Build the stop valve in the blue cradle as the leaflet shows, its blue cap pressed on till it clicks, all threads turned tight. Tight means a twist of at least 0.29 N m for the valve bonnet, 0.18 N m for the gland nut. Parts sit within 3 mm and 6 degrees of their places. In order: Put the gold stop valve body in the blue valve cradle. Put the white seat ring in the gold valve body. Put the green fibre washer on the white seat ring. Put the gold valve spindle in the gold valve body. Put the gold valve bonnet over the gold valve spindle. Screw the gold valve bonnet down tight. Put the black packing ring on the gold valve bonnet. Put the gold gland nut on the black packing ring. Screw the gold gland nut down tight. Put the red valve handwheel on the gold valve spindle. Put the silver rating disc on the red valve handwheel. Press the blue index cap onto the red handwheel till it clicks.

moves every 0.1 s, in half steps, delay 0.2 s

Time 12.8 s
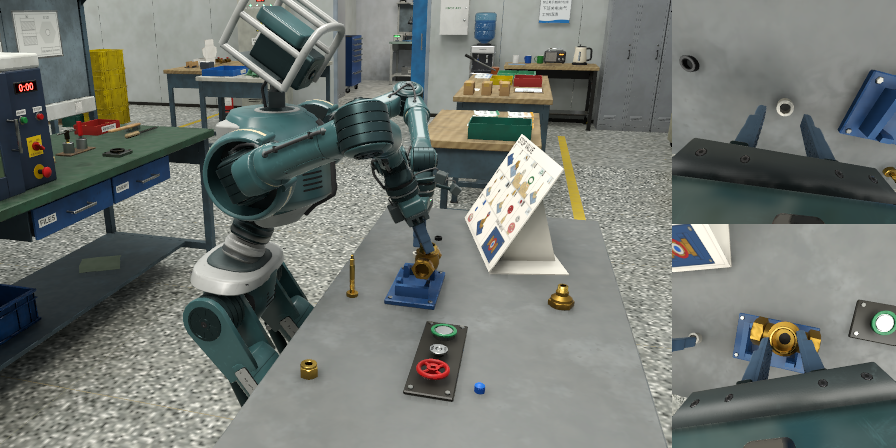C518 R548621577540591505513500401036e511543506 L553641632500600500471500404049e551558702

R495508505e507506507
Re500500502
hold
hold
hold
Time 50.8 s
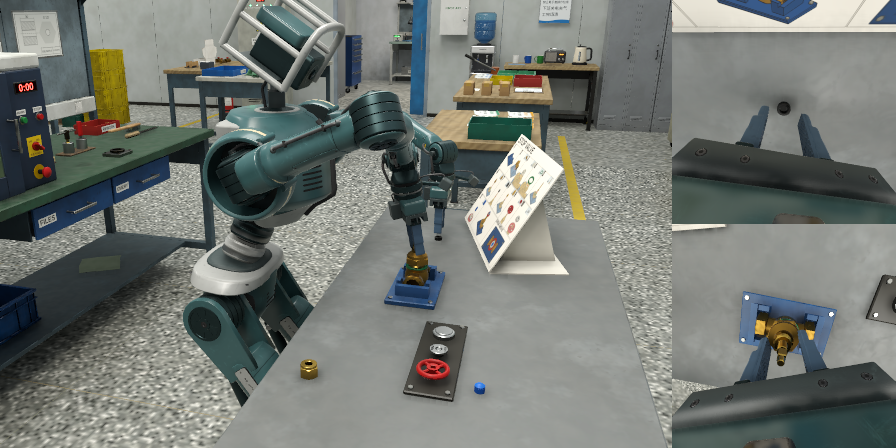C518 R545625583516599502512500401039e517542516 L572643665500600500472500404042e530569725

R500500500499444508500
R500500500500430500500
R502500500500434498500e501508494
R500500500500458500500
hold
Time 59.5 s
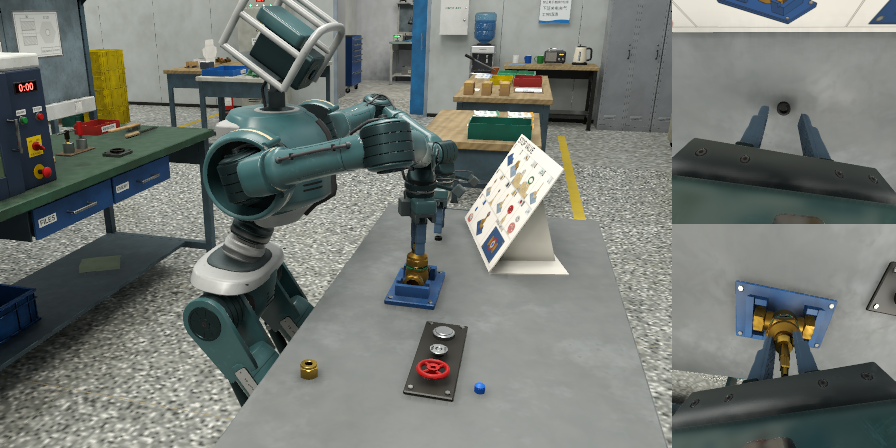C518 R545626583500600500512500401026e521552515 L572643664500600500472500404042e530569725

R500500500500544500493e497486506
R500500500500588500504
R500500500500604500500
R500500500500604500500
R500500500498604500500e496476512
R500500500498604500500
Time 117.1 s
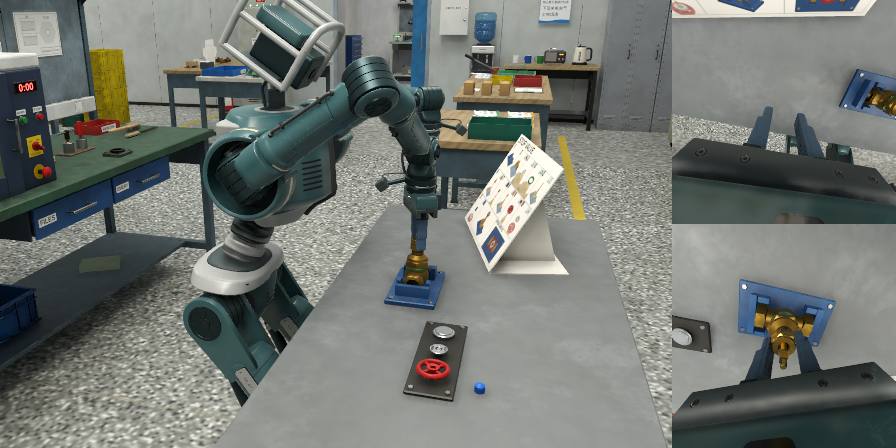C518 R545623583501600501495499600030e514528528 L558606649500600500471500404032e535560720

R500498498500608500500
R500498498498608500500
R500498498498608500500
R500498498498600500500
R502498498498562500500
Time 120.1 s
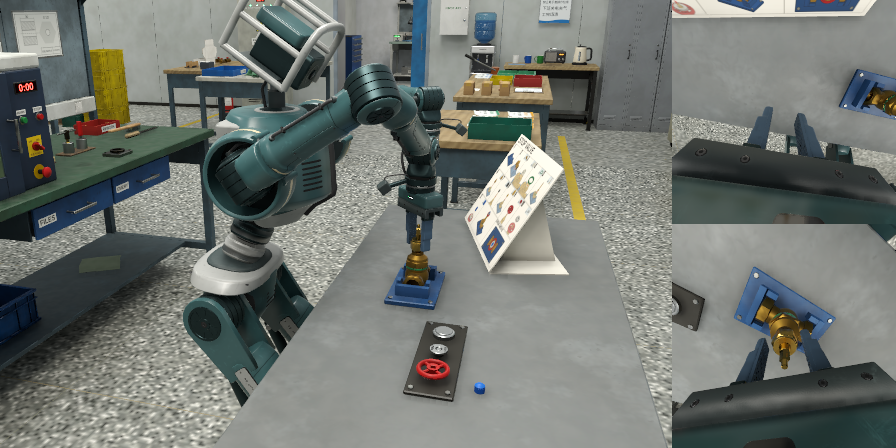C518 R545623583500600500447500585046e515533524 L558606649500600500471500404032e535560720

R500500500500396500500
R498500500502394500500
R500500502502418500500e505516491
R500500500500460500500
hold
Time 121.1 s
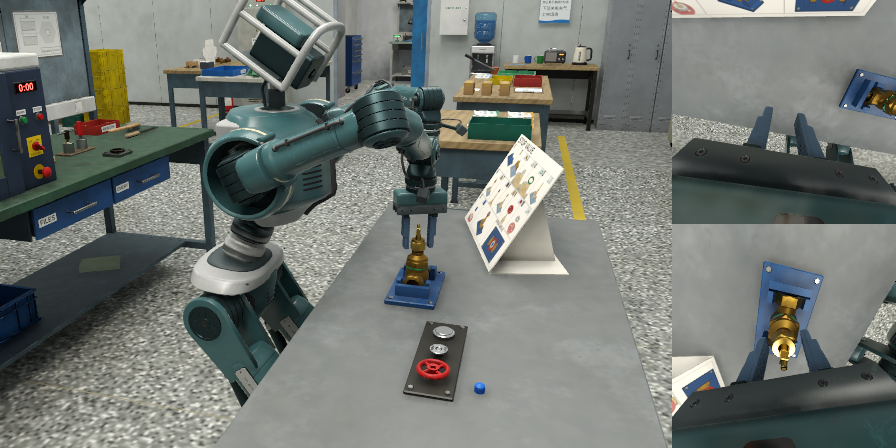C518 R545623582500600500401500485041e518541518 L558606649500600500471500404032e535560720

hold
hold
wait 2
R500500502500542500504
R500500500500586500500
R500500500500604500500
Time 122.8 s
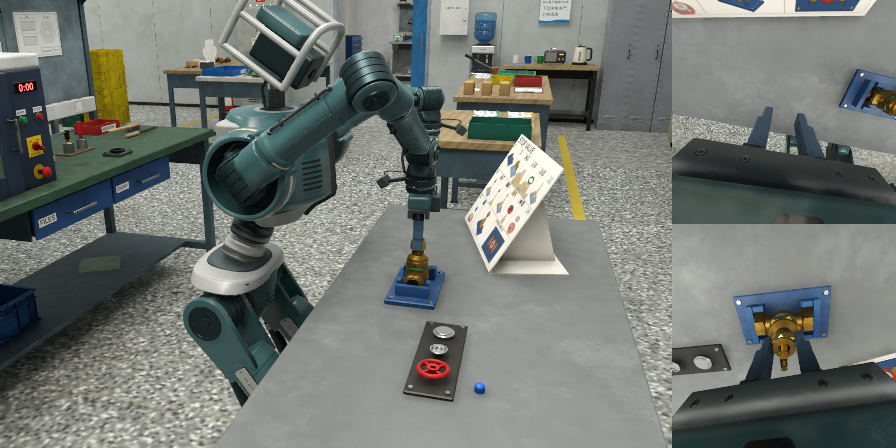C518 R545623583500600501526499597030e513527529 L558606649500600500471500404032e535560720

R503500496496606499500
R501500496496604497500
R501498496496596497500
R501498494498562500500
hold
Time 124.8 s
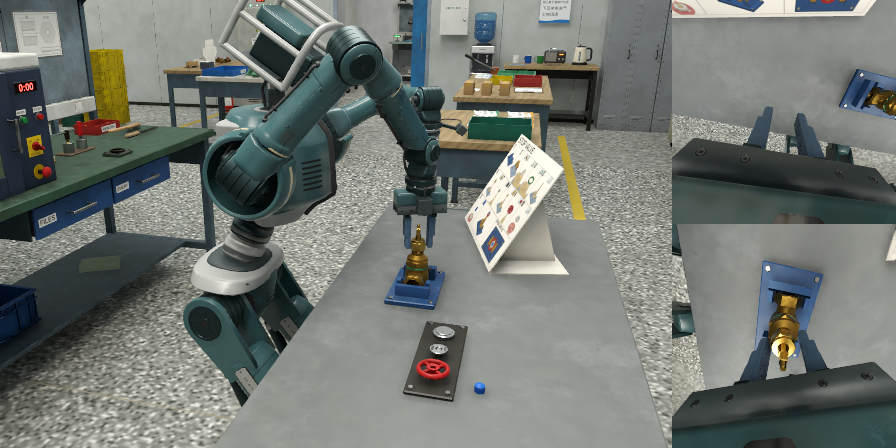C518 R545624583500600501599500514044e508517544 L558606649500600500471500404032e535560720

R500500498498474500500
R501500496498436500500
R501500496500412500500
R500500498500408500500
R500500500500408500500
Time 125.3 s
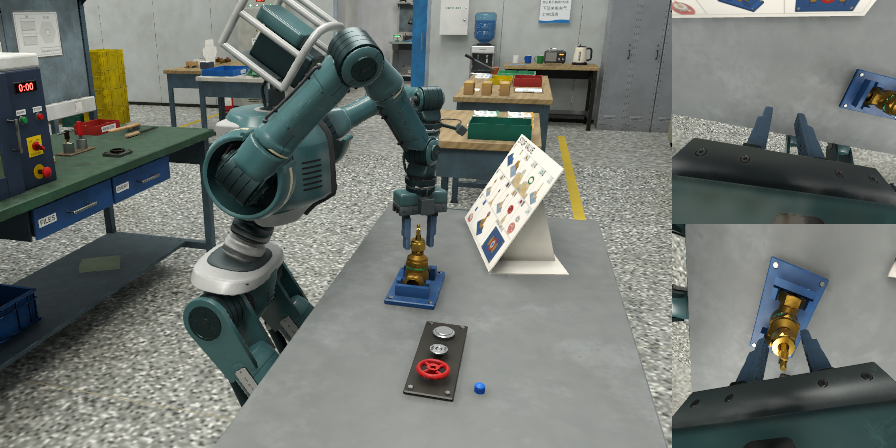C518 R545624583500600500594500535046e509518542 L558606649500600500471500404032e535560720

R500500502500408500500
R498500500500408500500
R498500500500406502500
R500500500500406502500
R500500500502408500500
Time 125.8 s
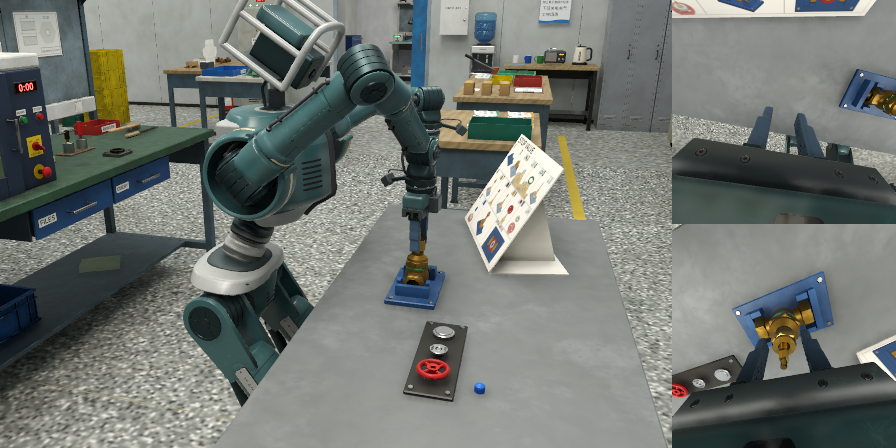C518 R545623583500600500541500591046e512525531 L558606649500600500471500404032e535560720

R500502500502408500500
R500502500500408500500e509524481
R500500500500432500500
R500500502500470500500
R500500502
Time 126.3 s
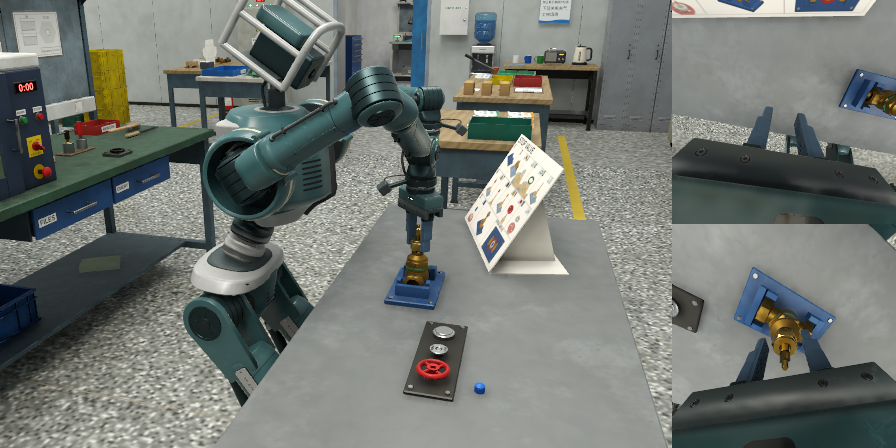C518 R545624582500600500449500586046e516533524 L558606649500600500471500404032e535560720

R500500500500500500500
R500500500500500500472
hold
hold
hold
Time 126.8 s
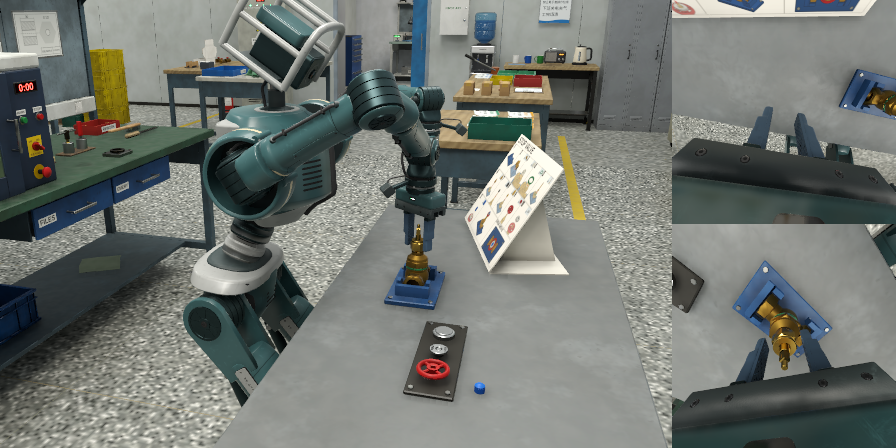C518 R545623583500600500437500578042e516534523 L558606649500600500471500404032e535560720

hold
hold
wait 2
R500500498500524500500
R500500498500548500500
R500500498500558500500
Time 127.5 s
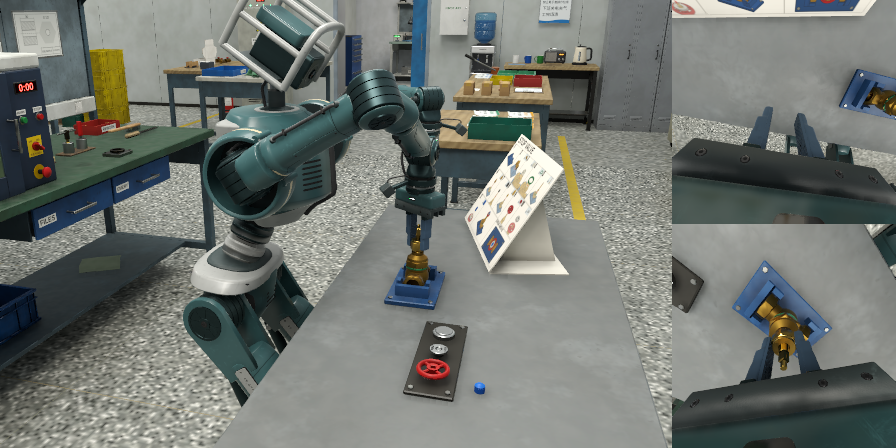C518 R545623583500600500439500579030e516534523 L558606649500600500471500404032e535560720

R500500498500556500500
R500500498500536500500
hold
hold
R500500498500504500516
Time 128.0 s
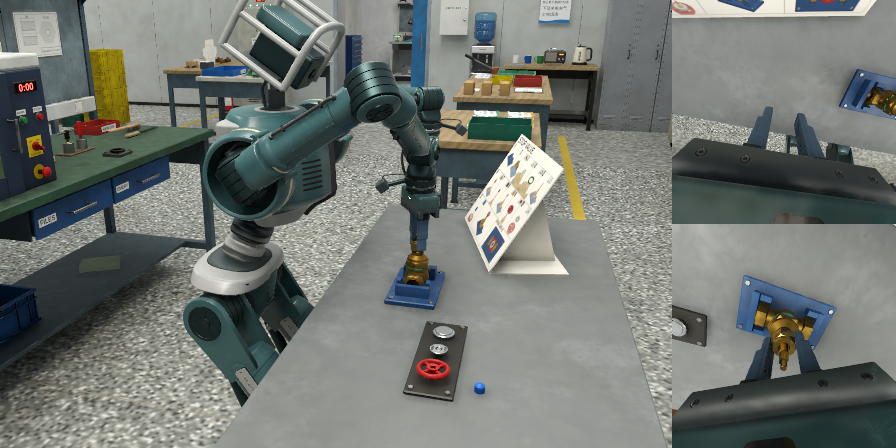C518 R545624583500600500475500597030e515531525 L558606649500600500471500404032e535560720

hold
hold
hold
R500496500
R500476500500496500500
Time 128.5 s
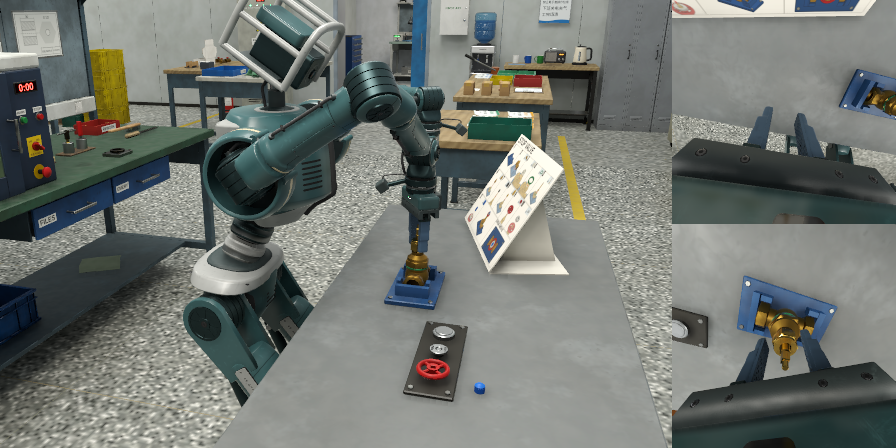C518 R545624582500600500476500597046e515531525 L558606649500600500471500404032e535560720

R500452500500486500500
R501430496500468500500e476480481
R500420488500452500500e472482472
R498432467500450502500e472494458
R499456447500452502500e473506446
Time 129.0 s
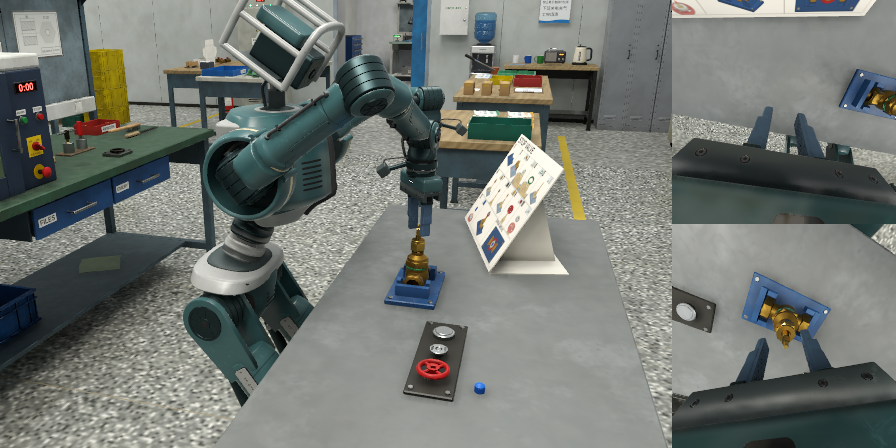C518 R545614582500600500465500594046e512528523 L558606649500600500471500404032e535560720

R498488427500450500500e471518431
R496512413500444500533e470530425
R495524406500442502500e466538425
R497528407500442502500e463542428
R496530409500442500500e462542436
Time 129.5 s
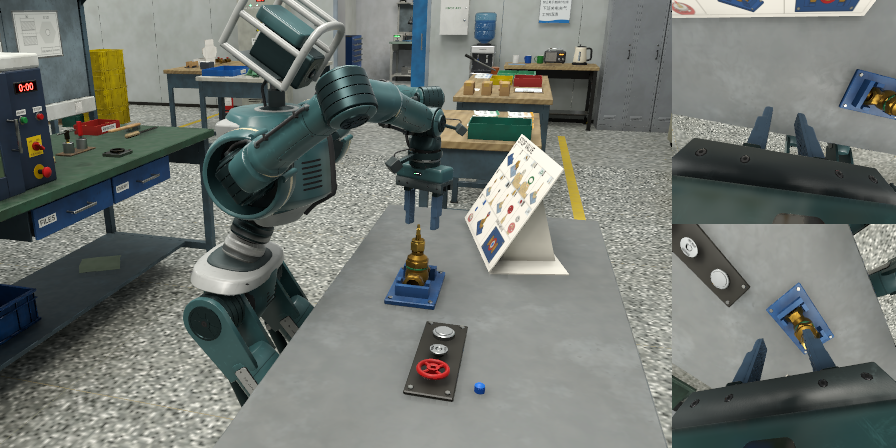C518 R544605566500600500425500566052e503531507 L558606649500600500471500404032e535560720

R496534411500440500500
R496534411500440500500
R496534411500442500500
R496534411500442500500
R496534411498440500500e455534463
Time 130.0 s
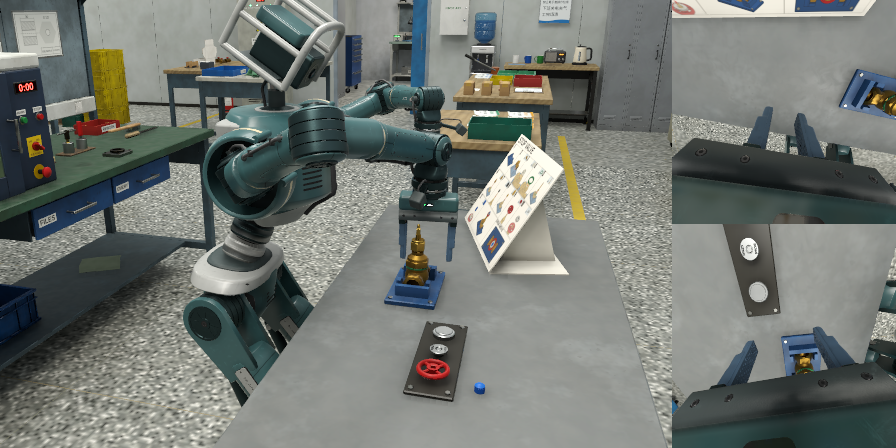C518 R543614539500600500401500511079e492543489 L558606649500600500471500404032e535560720

R496534411498440500500e456530470
R498534411500442500500e457532474
R496536411500442500500e459534476
R496536411500440500500
R496536411500440500500
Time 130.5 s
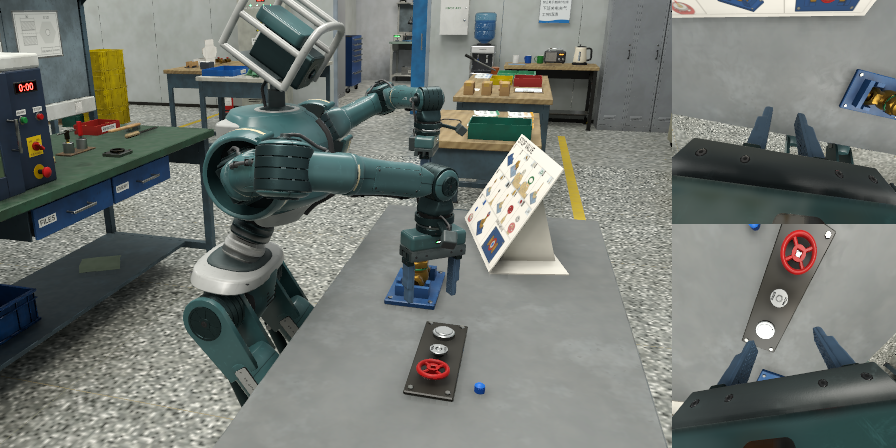C518 R542624514500600500409500458079e479553479 L558606649500600500471500404032e535560720

R498538415500442500500
R498536425498448500500
R497534437498458500500
R497530461500476500500
R498526484
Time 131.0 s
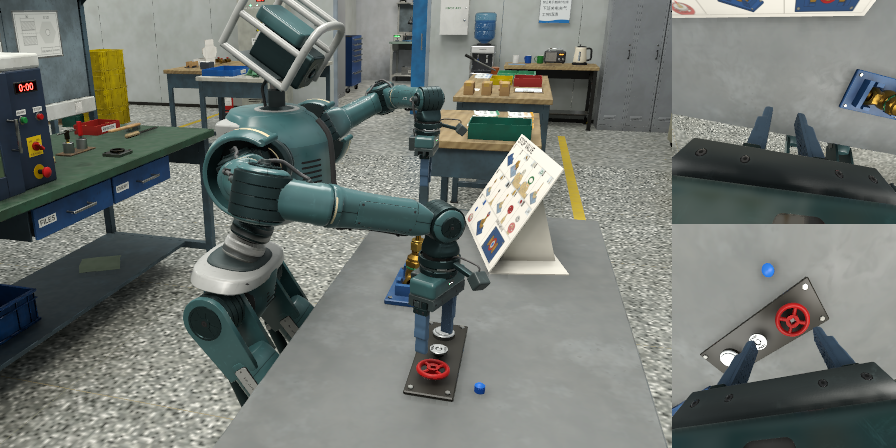C518 R541634492500600500442500419079e471561475 L558606649500600500471500404032e535560720

R501516496
hold
hold
hold
hold
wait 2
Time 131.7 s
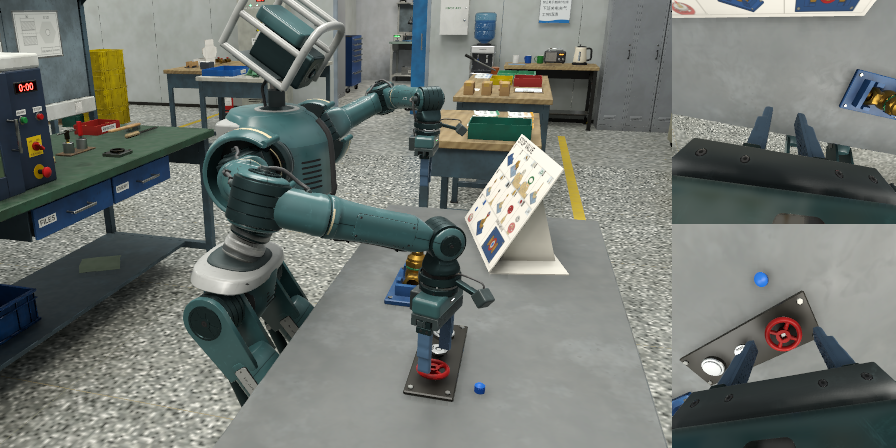C518 R541639488500600500447500415079e470564474 L558606649500600500471500404032e535560720

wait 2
R498516502
R497532504
R497532504
R498522502
R498512500
hold
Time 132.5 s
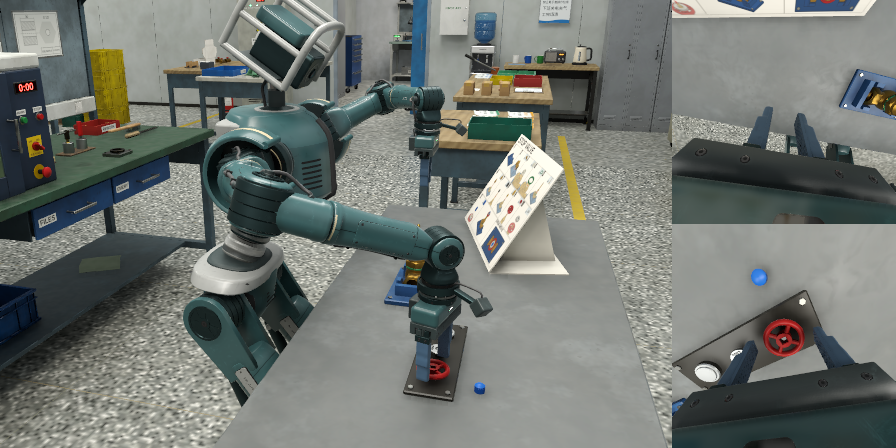C518 R540643489500600500447500415079e471565474 L558606649500600500471500404032e535560720

hold
R500500500500500500467
hold
hold
hold
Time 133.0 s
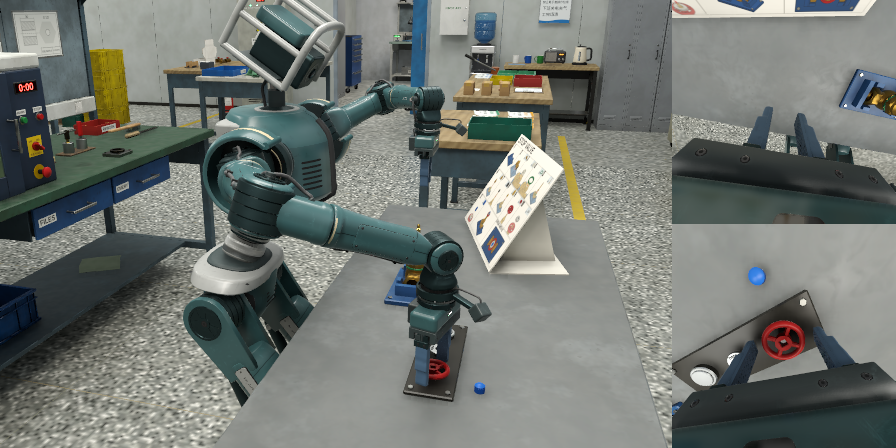C518 R540645489500600500447500415077e471566474 L558606649500600500471500404032e535560720

hold
R500500500
hold
hold
R500476500
R501452506
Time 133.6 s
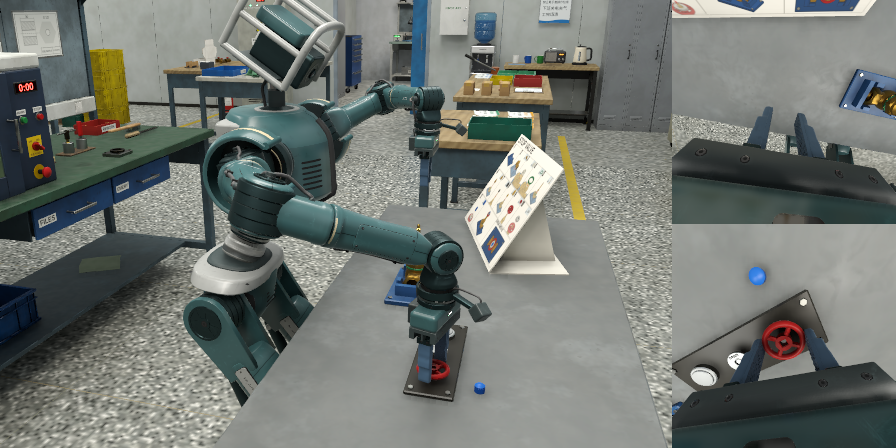C518 R540645489500600500447500415056e471566474 L558606649500600500471500404032e535560720

R502436529
R503436553500498500500
R506440575
R504448589
R505456598
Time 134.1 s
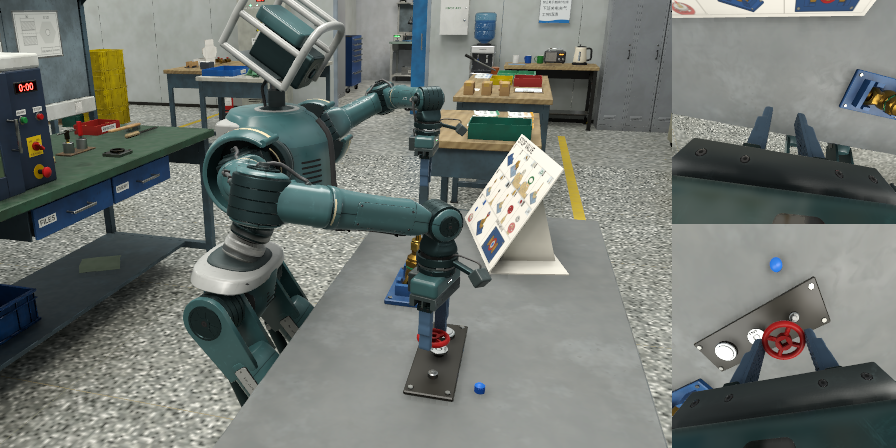C518 R541631497501600500448500415056e470563475 L558606649500600500471500404032e535560720

R506460600500498500500
R506462602
R504464602e556466532
R504464602e556462536
R506464602502498500500e557466540
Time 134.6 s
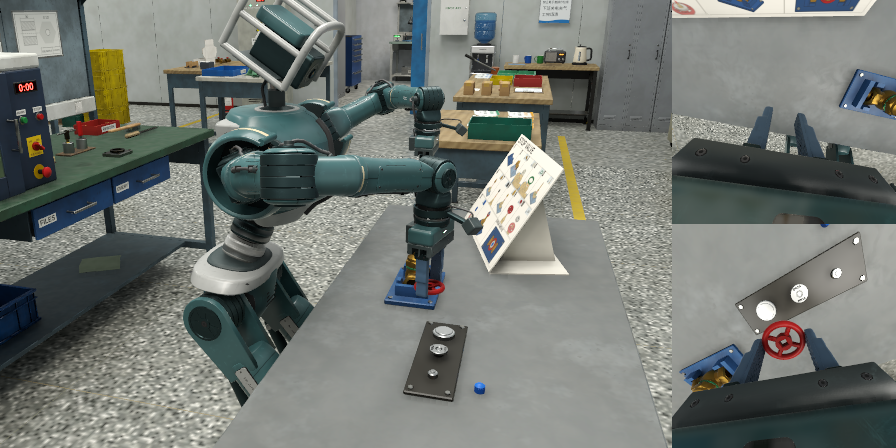C518 R542620524500600499449499414056e481556479 L558606649500600500471500404032e535560720

R506464602e560466549
R506464602e559466555
R506466604e557466558
R504468604500498500500e556470564
R504472604e553472570
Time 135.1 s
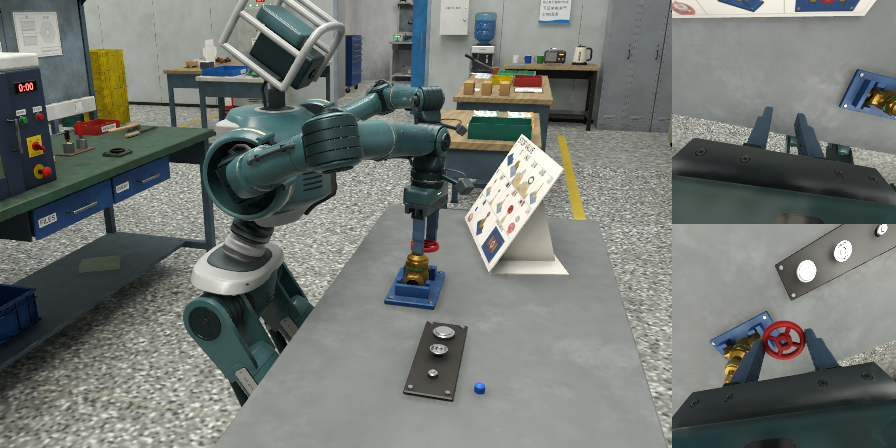C518 R544610552500600499450500414056e498546491 L558606649500600500471500404032e535560720

R506478602e550476574
R506490592e545484569
R503504577502498498500e536494558
R501516549
R501522520
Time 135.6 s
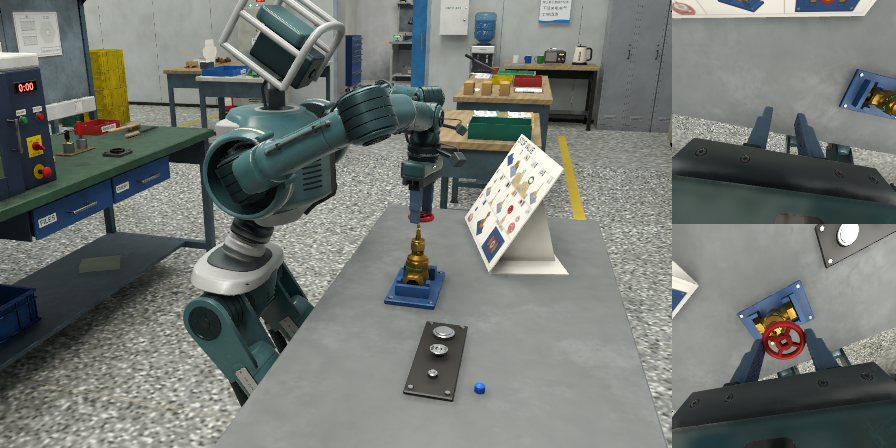C518 R545605578500600499450499413056e512539511 L558606649500600500471500404032e535560720

R501516504
hold
hold
hold
hold
hold
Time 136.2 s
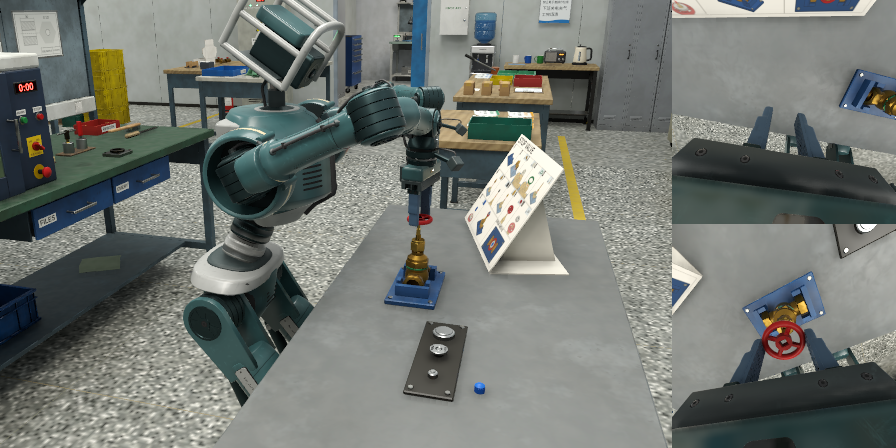C518 R545608583501600500451500413056e516540516 L558606649500600500471500404032e535560720

hold
R498502498500502500500
R496504497
R496508499500502500500
R498510500500502500500
R500510500
R500510500
R500512500
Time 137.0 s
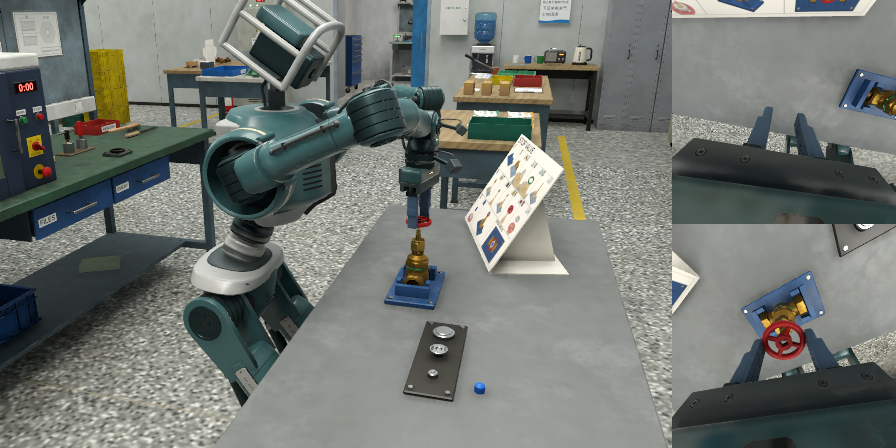C518 R545610582501600500450500414056e516540515 L558606649500600500471500404032e535560720

R500512500
R500512500
R500512500
R500512500
R500510500
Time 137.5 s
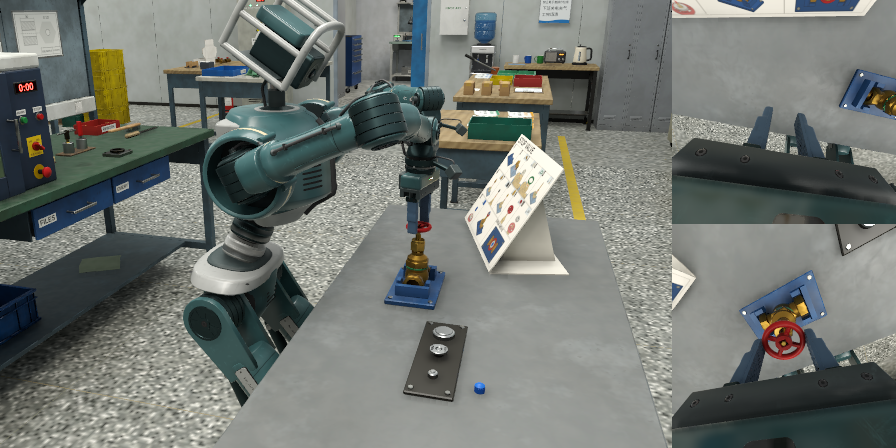C518 R545613582501600500450500414056e517542515 L558606649500600500471500404032e535560720

R500510500
R500508500
R500504500
R500500500
hold
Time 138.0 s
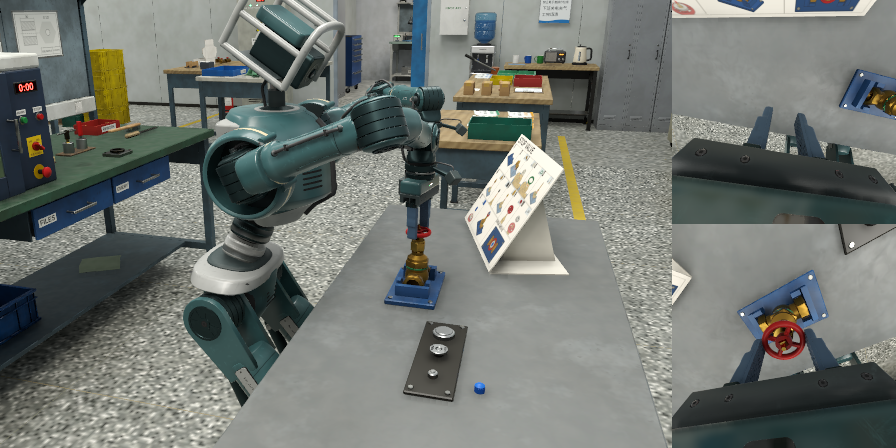C518 R545616582500600500450500414056e517543515 L558606649500600500471500404032e535560720

hold
hold
hold
hold
R500500500500500500513
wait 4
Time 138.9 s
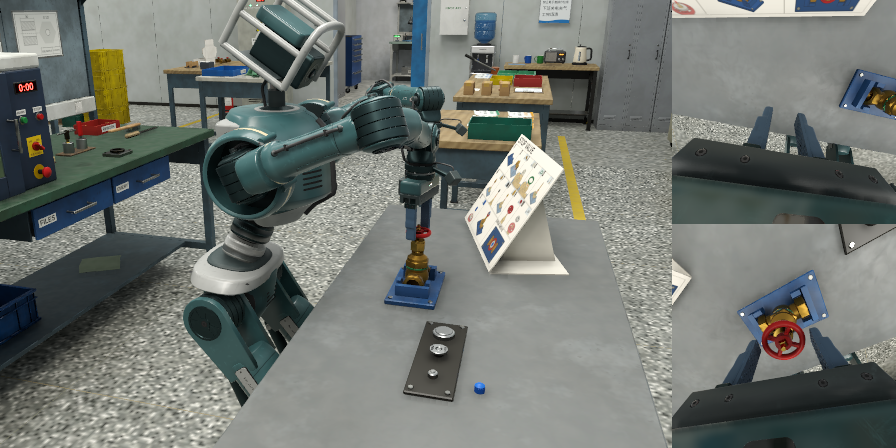C518 R545616582501600500450500414069e517543515 L558606649500600500471500404032e535560720

R500484500
R500460500
R501442490500498500500
R502440474500494500500
R501458446500494500500
R501488419500494500486
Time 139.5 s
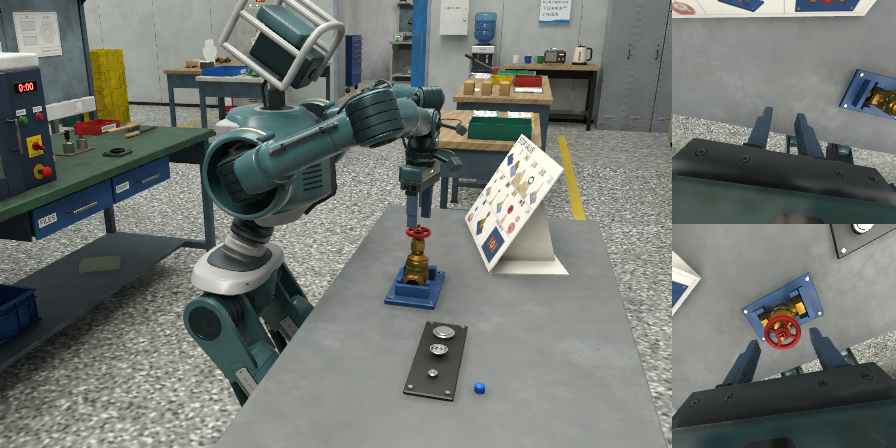C518 R545608582501600500450500413069e515540514 L558606649500600500471500404032e535560720

R501516403500492502500e457518433
R504534400500492502500
R504544402500492500500
R502550401498492500500
R502552401498492500500
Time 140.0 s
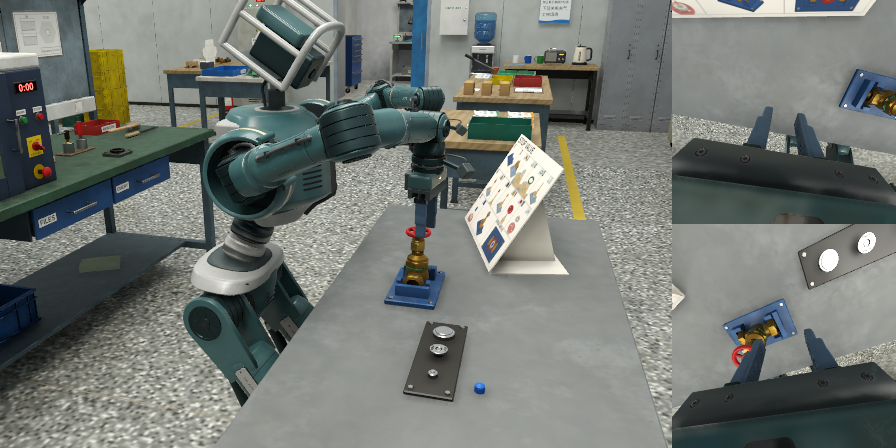C518 R546608558500600501457501410055e505543498 L558606649500600500471500404032e535560720

R501552403500492500500e450534453
R501552403500492500500
R503552404498492500500
R503554406498492500500
R501556405500492500500
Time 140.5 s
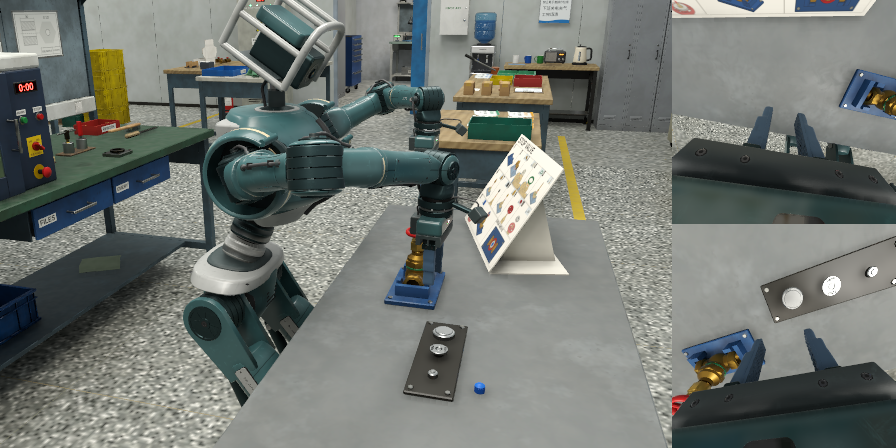C518 R546621534500600500463501407055e491554484 L558606649500600500471500404032e535560720

R502554413500492500500
R502552426498492500500e476520487
R501544450
R501534476
R501520492500500500500
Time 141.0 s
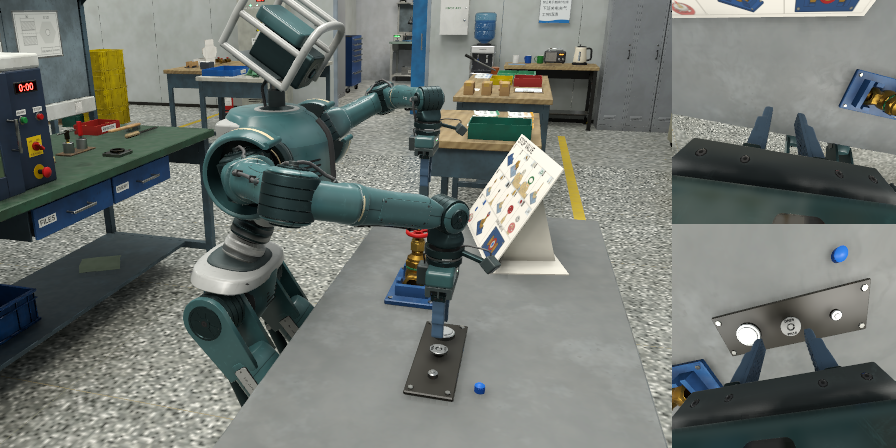C518 R546637508500600500471500404055e481563478 L558606649500600500471500404032e535560720

R500508498
hold
hold
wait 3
R498512502
R497524504
